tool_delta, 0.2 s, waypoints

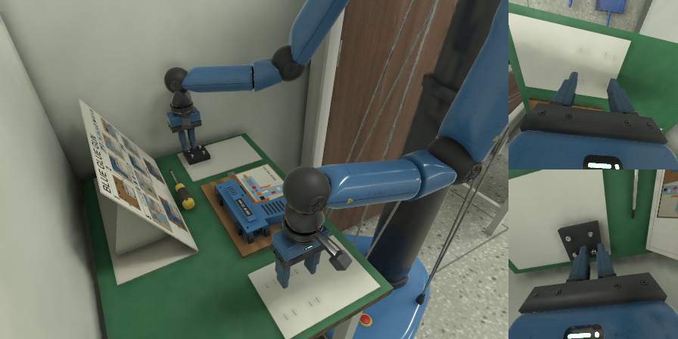R -223 601 888, 0 100 0, -89 0 -46, 18. L 80 569 383, 0 100 0, -88 0 -48, 56. Base. Camera 1432, -1 62 78, 100 1 0

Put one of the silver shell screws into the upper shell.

R499499513500500500500 L500500500 B500500500
